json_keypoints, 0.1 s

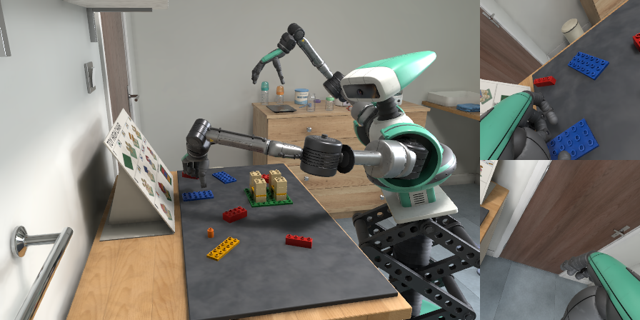R 541 -278 312, 0 -1 -100, 100 0 0, 96, tips 15 -12 123, 21 106 124, 4 106 125, -13 107 122, -28 104 102. L 696 251 55, 0 0 -100, -40 92 0, 24, tips 16 -20 106, 17 -74 108, 7 -43 74, -10 -40 66, -21 -39 59. Base. Camera 391 1316 513, 16 -93 -32, -99 -17 -1
{"right": {"points": [541.1, -276.9, 431.5, 483.2, -277.9, 311.5, 599.2, -277.4, 311.6], "thumb": [15.0, -12.0, 123.1], "index": [21.1, 105.6, 124.2], "middle": [4.0, 106.3, 125.3], "ring": [-12.5, 106.7, 121.6], "little": [-28.1, 104.4, 102.2]}, "left": {"points": [696.3, 251.3, 175.3, 687.3, 271.0, 55.3, 704.7, 230.6, 55.4], "thumb": [16.5, -19.7, 106.4], "index": [16.8, -74.1, 108.1], "middle": [6.7, -43.2, 73.9], "ring": [-10.0, -40.4, 65.7], "little": [-21.3, -39.1, 59.3]}, "base": [0.0, 0.0, 0.000]}

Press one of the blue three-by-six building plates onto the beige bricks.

{"right": {"points": [540.7, -277.1, 431.5, 482.8, -278.0, 311.5, 598.8, -277.6, 311.6], "thumb": [14.9, -12.0, 123.1]}, "left": {"points": [710.7, 255.7, 161.1, 702.6, 276.1, 41.1, 720.2, 235.6, 41.1], "thumb": [16.5, -19.9, 106.1], "index": [16.8, -74.2, 108.1], "middle": [6.7, -43.2, 74.0], "ring": [-10.1, -40.0, 65.8], "little": [-20.7, -38.7, 59.7]}, "base": [0.0, -0.1, 0.000]}
